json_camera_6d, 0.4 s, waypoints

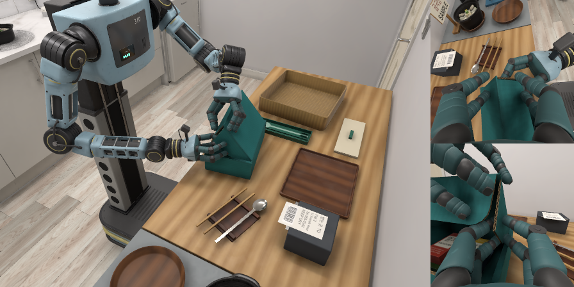R 26 12 941, 99 -3 -10, -6 63 -77, 0, tips 18 -8 130, 19 6 130, -19 7 131, -19 -7 131. L 28 -52 913, -12 99 -2, -85 -9 51, 40, tips 19 28 131, 19 -28 131, -19 -29 131, -19 40 131. Base. Camera 730, 0 -76 -65
{"right": {"position": [0.026, 0.012, 0.941], "rotation": [-0.087, -0.776, -0.624, -0.061, 0.630, -0.775], "gripper": 0.000, "thumb": [0.018, -0.008, 0.130], "index": [0.019, 0.006, 0.130], "middle": [-0.019, 0.007, 0.131], "ring": [-0.019, -0.007, 0.131]}, "left": {"position": [0.028, -0.052, 0.913], "rotation": [-0.507, -0.079, -0.858, -0.854, -0.091, 0.513], "gripper": 0.040, "thumb": [0.019, 0.028, 0.131], "index": [0.019, -0.028, 0.131], "middle": [-0.019, -0.029, 0.131], "ring": [-0.019, 0.040, 0.131]}, "base": [0.000, 0.000, 0.000]}

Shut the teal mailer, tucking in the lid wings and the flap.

{"right": {"position": [0.026, 0.011, 0.941], "rotation": [-0.089, -0.774, -0.627, -0.058, 0.633, -0.772], "gripper": 0.000, "thumb": [0.019, 0.003, 0.125], "index": [0.019, -0.001, 0.127], "middle": [-0.019, -0.007, 0.125], "ring": [-0.019, 0.012, 0.120]}, "left": {"position": [0.029, -0.050, 0.914], "rotation": [-0.508, -0.080, -0.858, -0.853, -0.088, 0.514], "gripper": 0.029, "thumb": [0.019, 0.024, 0.130], "index": [0.019, -0.021, 0.130], "middle": [-0.019, -0.021, 0.130], "ring": [-0.019, 0.030, 0.130]}, "base": [0.000, 0.000, 0.000]}
